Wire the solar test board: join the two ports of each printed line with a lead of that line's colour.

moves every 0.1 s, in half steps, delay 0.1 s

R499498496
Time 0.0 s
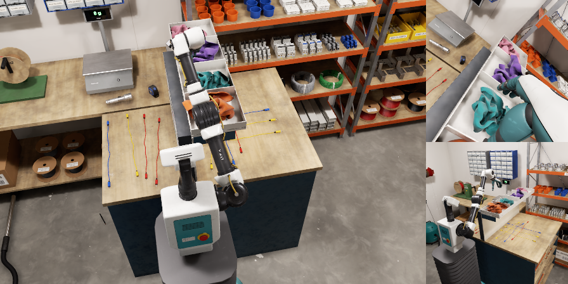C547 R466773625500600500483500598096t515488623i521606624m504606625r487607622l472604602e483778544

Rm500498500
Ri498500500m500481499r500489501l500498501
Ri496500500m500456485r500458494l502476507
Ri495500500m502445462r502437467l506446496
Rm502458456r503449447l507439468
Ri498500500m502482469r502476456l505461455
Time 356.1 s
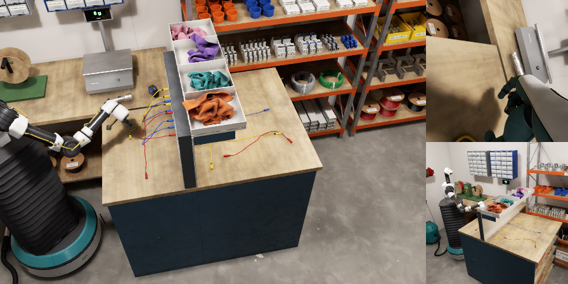C547 R362913677530591527433500575040t513510617i515585619m506543574r490540566l479540558e304877599

R496490499t501499500l500500501
R496484499t502499500
R495478498l500499501
R495472498
R493470498
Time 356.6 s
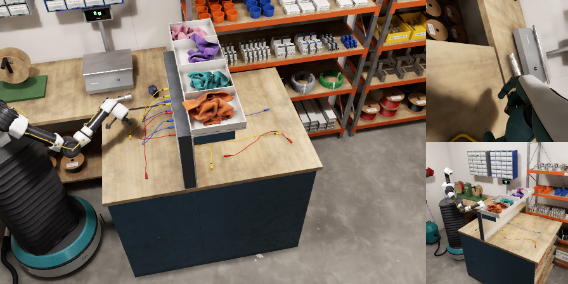C547 R361909677530591527433500575041t515508617i515585619m506543574r490540566l478539559e304876598

R492462496
R494454496l501500500
R494450496
R492454496
R495468498
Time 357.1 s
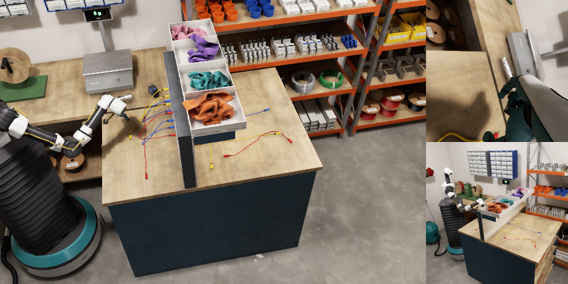C547 R360899676530591527433500575041t515508617i515585619m506543574r490540566l479539560e306875597

hold
R497496499
hold
R496496499500502500500t500503497i500495493
R498494501499512496500t502512489i501488489
R500492500500522494500
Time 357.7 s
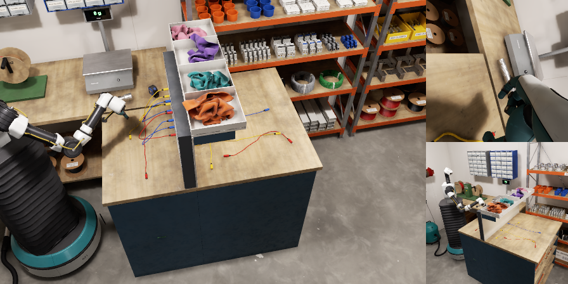C547 R360897675530591527434500575040t515509617i515584617m506543574r490540566l479539560e307875596

R506486500498538490500t501509493i501491496
R514482497498550488500t500506497i501489499
R521478492497558486500t501510499i501495500
R526476489499558485500i501495500
R524478485499558485500t501506500i500497500
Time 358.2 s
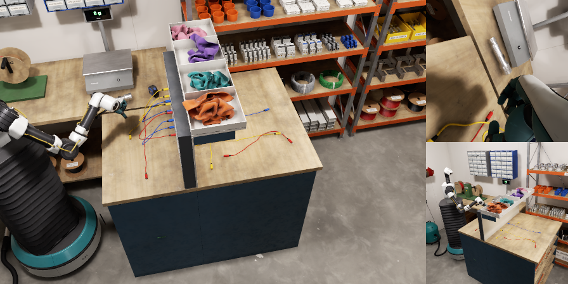C547 R363894675543589514459505591018t516523606i517568608m506543574r490540566l479539560e301879598

R521486482497558486500t500496499i501495498r500500499
R516494479496558484500t500497500i500498500r500499500
R511500477496558484500t500501500r500499500
R503508473496560484500t500503501r500500501
R499516473495558487500t500501500i500498500r500501500
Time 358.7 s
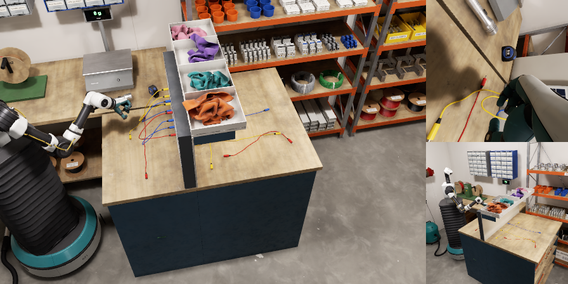C547 R370891668554582484517508598011t517527606i518563608m506543574r490540566l479539560e290884606

R494524472495558487500t500505498i501494497m500500498r500501498l500500498
R494528470496558484500t500501500i500500499m500500501r500500499l500501500
R492532471496558484500i500502500m500500501l500500501
R493534475495558487500t500499501r500500501l500500501
R496534478495558487500
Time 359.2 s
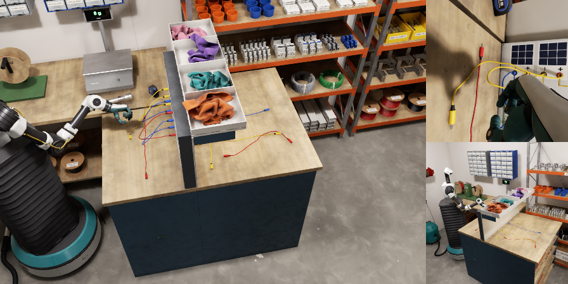C547 R370897660549576457561505579006t517531606i518561606m506543573r490540565l479539559e278887613

R497536480496558484500
R501538485496558484500
R500540489497556486500
R502532493498546488500
R499522498499530492500
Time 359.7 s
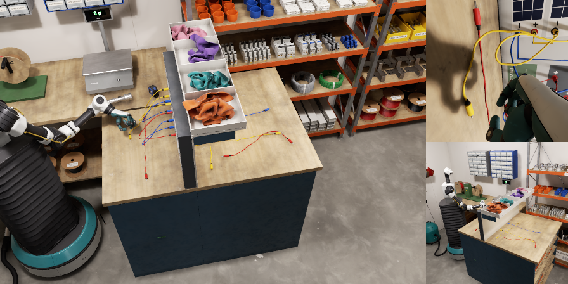C547 R369907654528570434593498537008t517531606i518563607m506543574r490540566l479539560e280883621

R499510498501516496500
R497500499
hold
hold
R497506499
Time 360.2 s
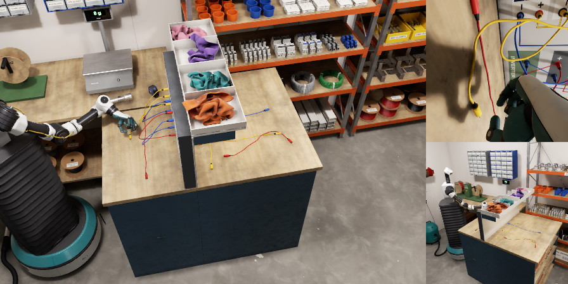C547 R369912654518568429598493518008t517531606i518563607m506543574r490540566l479539560e282880625

R499516498
R499524498
R499526498500502500500
R497526499
R497526499
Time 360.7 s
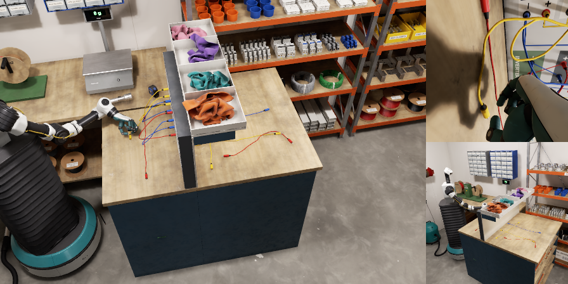C547 R369917653518568429598493518008t517531606i518563607m506543574r490540566l479539560e282879625

R497520499
R498512501
hold
hold
hold
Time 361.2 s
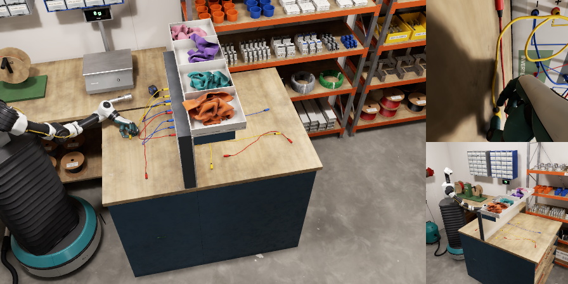C547 R369922653517568429598493517008t517531606i518563607m506543574r490540566l479539560e283879625

R497500499t501500500
R497502499
hold
Rt503499501
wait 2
Rt502504501i500496501
hold
Ri500495500
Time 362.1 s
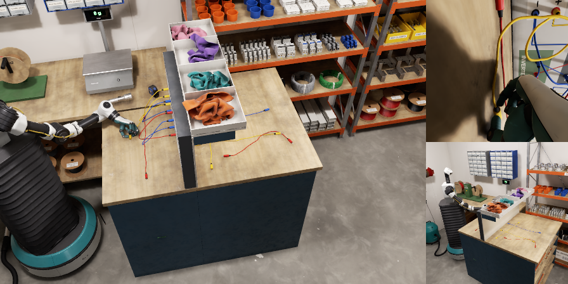C547 R369922653517568429598493518007t516531606i518563608m506543574r490540566l479539560e283879625

Ri501494500
Rt501502500
Rt502502498i501495497
Rt503513492i503487491m500500497r500500498l500500498
Rt504522485i505480484r500500497l501500497
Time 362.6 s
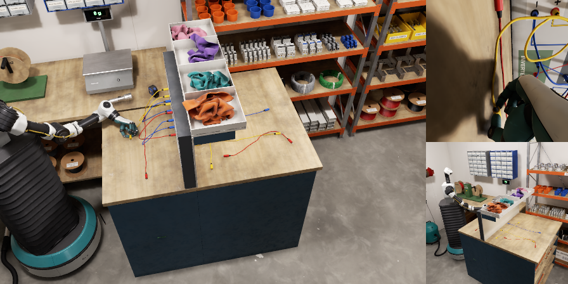C547 R369922653518568429598493517002t517534607i518558609m506543574r490540566l479539560e283879625

R496494499t504524484i505478483m500500497
R496484499t505526483i506476482m500500497r500500497l501501497
R504454505502494499500t504524484i505477483m500500497r500500497
R514418516505482496500t503520487i504480486m500500497l500500498
R525392527508468493500t502516490i503484489m500500497r500500497l500500498
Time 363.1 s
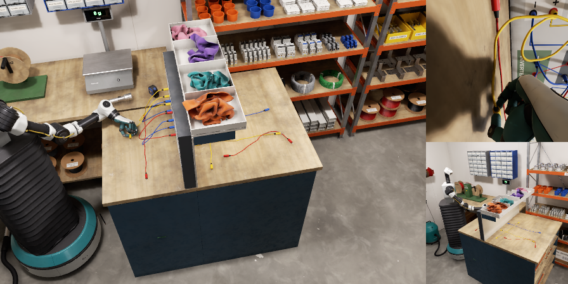C547 R369920653517568429598493518001t517534606i519558608m506544570r490540562l479540556e283879625

R532386535512456491500t502512493i502488492m500500497l500500498
R540386541514448491500m500500497r500501497l500501498
R543392542516444490500t502515491i503485490m500500497r500501497l500501498
R545398543516442490500t502518489i503483488l500501498
R547404542517442489500t503520487i505481486m500501498r499501499
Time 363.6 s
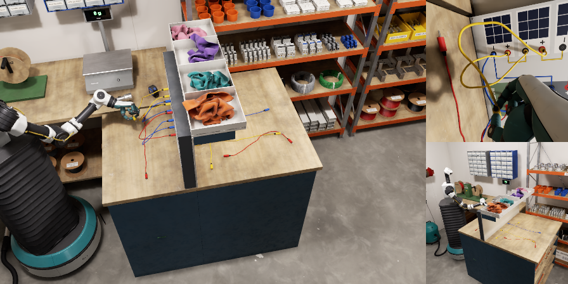C547 R380891664547573451582483554001t517534606i518558608m507544565r490541558l479541552e284881621

R549408542517442488500t503523485i505479484l500501499
R549412540517442488500t504525483i505477481m500501499r499502499
R548418538516444490500t504526482i506476481
R549424535514448491500
R548432532514450493500i506476480
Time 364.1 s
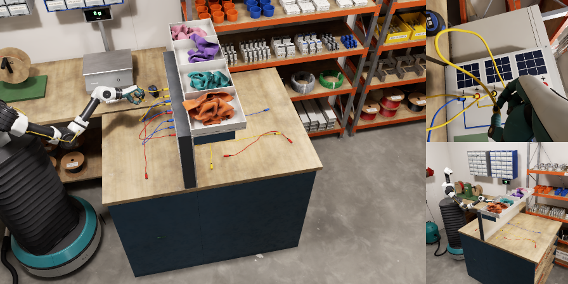C547 R394868676570571492544467584002t517535606i519558609m506545563r490543556l478542551e297877614

R547442530514454493500
R546448526512458493500
R547456523511462494500
R548462521511464494500
R549470516509466497500
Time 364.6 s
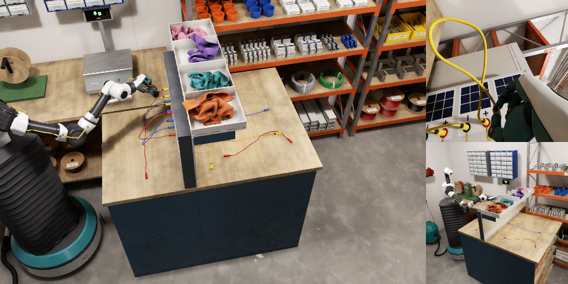C547 R407853686571565528505456589002t517535607i518558609m506545563r490543556l478542551e314864609

R545478511508472497500
R532488505506482498500
R518494502504490499500
R504496501t504524483i506477482
Rt503520487i505480486m500501499r500501499l500500499
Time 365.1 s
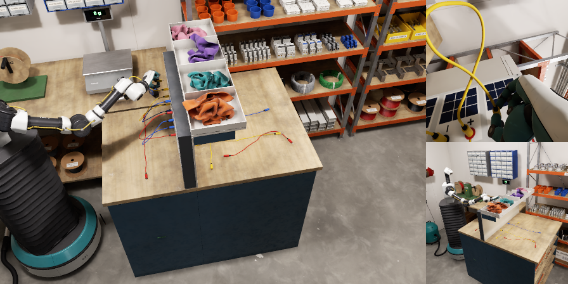C547 R417849690565560546485450585002t517535607i518558609m506545563r490543556l478542551e323850610

Rt502516490i503484489m500501498r500501498l500501499
Rt502512493i503487492
Rm500499500r500501500
Rm500500501r500500501l500499501
hold
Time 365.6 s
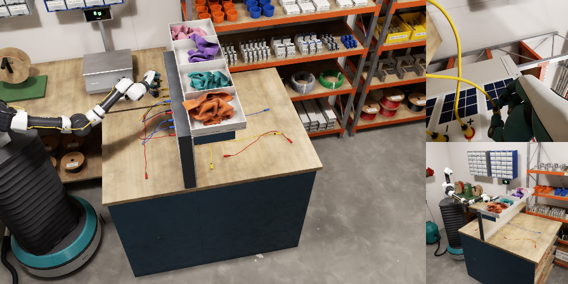C547 R418849690565560547485450585002t517534607i518557609m506546561r490544554l478543550e323850610

hold
hold
hold
hold
R502498499499496498500
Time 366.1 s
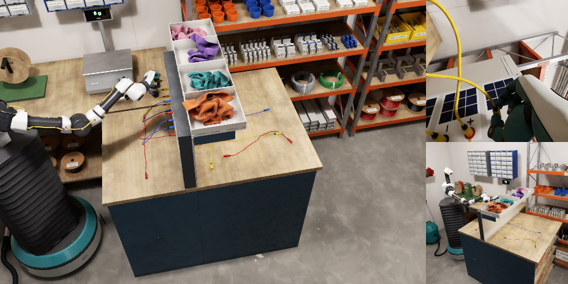C547 R418849690565560547485450585002t517534606i518557609m506546562r490544555l477542551e323850610

R511498500501494496500
R517496500
R513496502
R506496500500498500500
hold
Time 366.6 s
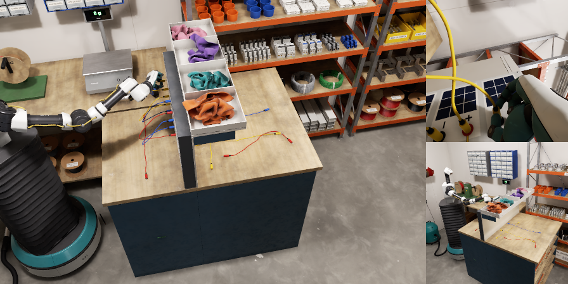C547 R421849690564559549482450585002t517534606i518557609m506546562r490544555l477542551e325844612

hold
hold
hold
hold
hold
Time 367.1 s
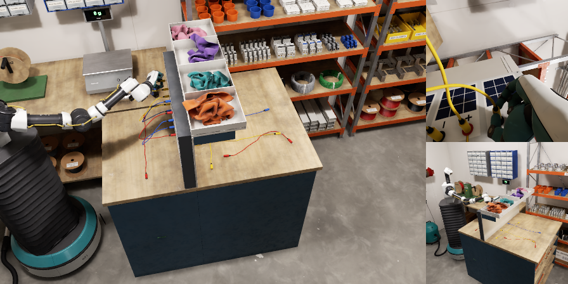C547 R421849690564559549481450585002t517534606i518557609m506546562r490544555l477542551e326843612

hold
hold
hold
hold
R496496501500502500500
R498496501499504498500
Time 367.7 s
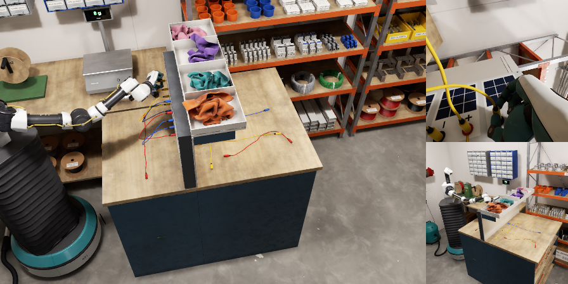C547 R421849690564559549481450585002t517534606i518557609m506546562r490544555l477542551e326843612

R500496500
R503496501t501514493i503486491m500499501l501500500
R504494501t501517491i503484489
R504496501t501519489i504482487
Rt502522487i505480485
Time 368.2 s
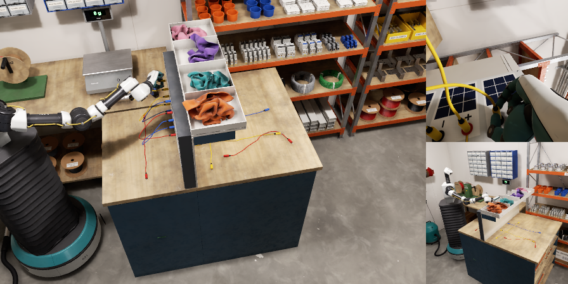C547 R422849690565559548482451585002t518534606i519557608m506545563r490544556l478542551e325843613

Rt503524484i505478482
R498494501t503526482i505476480
Ri506476480
hold
hold
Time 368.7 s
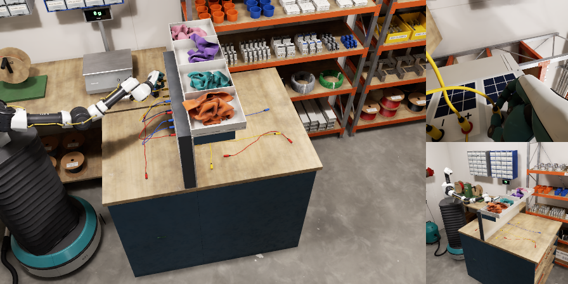C547 R423850690565559548482451585002t517534606i519557608m506545563r490544556l478542551e326842613

hold
hold
R500494500501500502500
R502494499
hold
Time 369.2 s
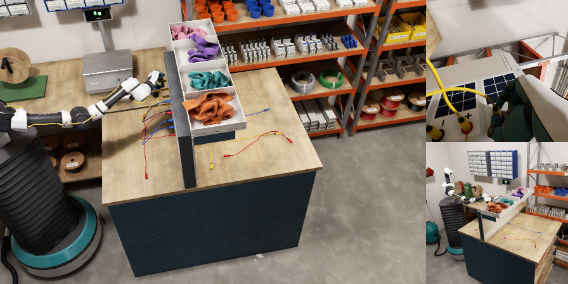C547 R423849690565560548483450585002t517534606i519557608m506545563r490544556l478542551e326841614

R504494501
hold
R502494499500502500500
hold
hold
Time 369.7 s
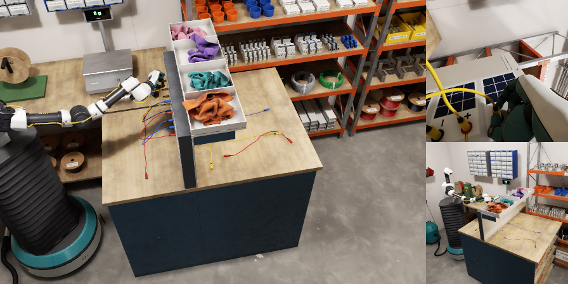C547 R423849690565560547484450585002t518534607i519557608m506545563r490544556l478542551e326840614

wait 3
R498494501t501514492i503486491
R496494499499500498500t500501500i500499500
R492496501496506484500t500498500i500502500
R487498500492512471500t500495500i500504500
R482498502489514464500t500493500i499508499m500499503r500499502l500499501
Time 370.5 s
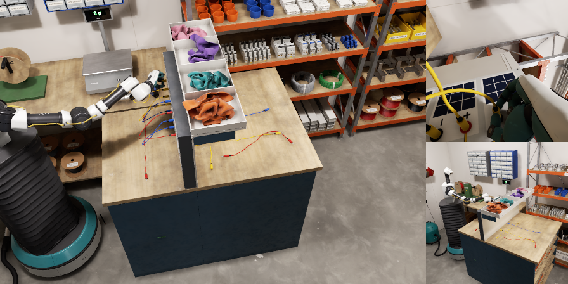C547 R423849690568558545483452586003t518533607i518558609m506545563r490544556l478542551e325843613

R481496501488516462500t500495500m500499506r500497504l501497503
R483498500490516461500t500499500i499503500m500500506r500498507l500499504
R485500501491516463500t500502500m500500506r500500504l501499503
R485500501488516462500m500500506r500500502l501499506
R485498501490514465500r500500502
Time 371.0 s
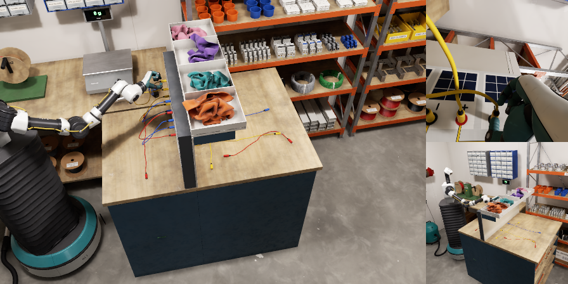C547 R421849690589535530482466592011t518528607i517565608m506544570r490541562l478540554e317858613

R489498500494508477500
Rr500500502
Rr500500502
hold
Rt500505500i501494500r500499502
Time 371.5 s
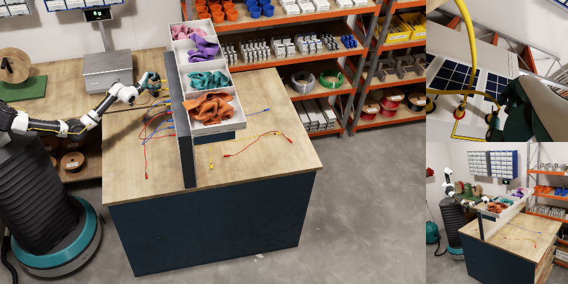C547 R420849690595521523483474595010t518530607i517565608m507544574r490541565l479539559e313862614

hold
R498498501i501494500
Ri501494500
R497498499i501494500
Ri500494500
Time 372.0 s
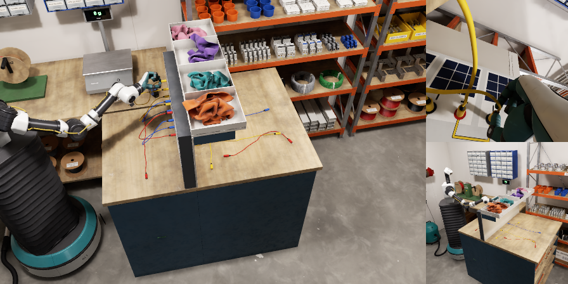C547 R420849690595521523483474595001t518535607i519557609m507544574r490540566l479539559e313862614

Rt500499499i500499498
Rt501504497i501496496m500500499r500500498l500501499
Rt501509495i502492494m500500497r500500497l500500497
Rt501511494i502490494l501500497
R497494499t501510495m500500497r500500497l501501497
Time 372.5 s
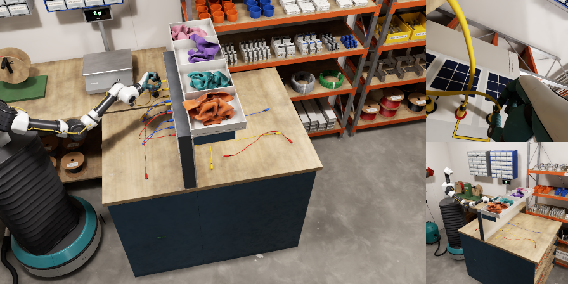C547 R420849690595521523483474595000t518535606i519554607m507544573r490540564l479539558e313862614

R506496500t501507497i501493497m500500497r500500497l501501497
R513496500t501505498i501494498m500500497
R519496499t500507497i501493497m500500497r500500497l500500498
R523498500t500508497i501491496m500500497l500500498
R530498500499502498500t500509496i501490495m500500497r500501497l500500498
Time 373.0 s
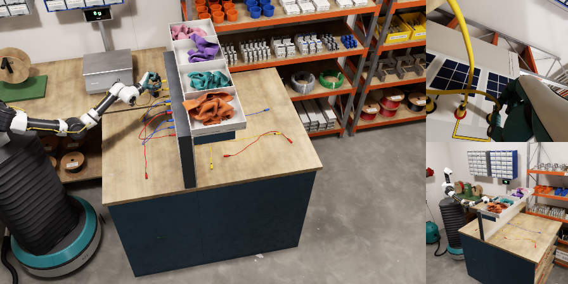C547 R421849690595521523483474595000t519535605i519555607m507544567r490540560l479540554e314861615

R534502500t500510496i502489495m500500497l500501498
R533504498t501511496i502487494m500500497
R539504501t501511496m500501498r500501499
R540504500l500501499
Rm500501499r499501499
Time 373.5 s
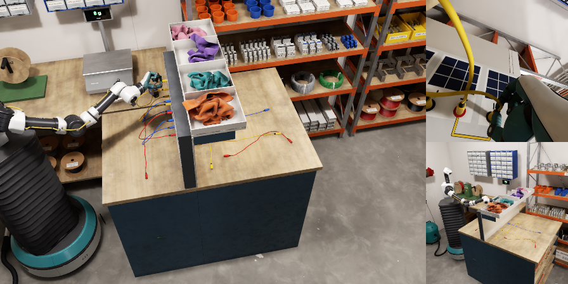C547 R422849690595520523483474595000t518535604i519556606m507544563r490541557l479541551e315858616

hold
hold
hold
R517500500t500506499i501493498
R498496501t500500501i500499500
R496494501t500497501i500502500
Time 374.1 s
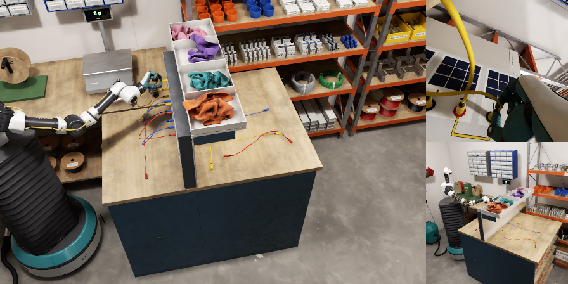C547 R422849690595520522483474595000t518536604i519556606m507545562r490542556l478542551e315858616

R497492499501500502500t500496500i500503500
R492486496498500505500
R484478491495502510500
R472468470492506524500t500501500i499503501m500500501r500500501l500500501
R462468443488512538500t500500501i499504501m500499505r500500503l500499504
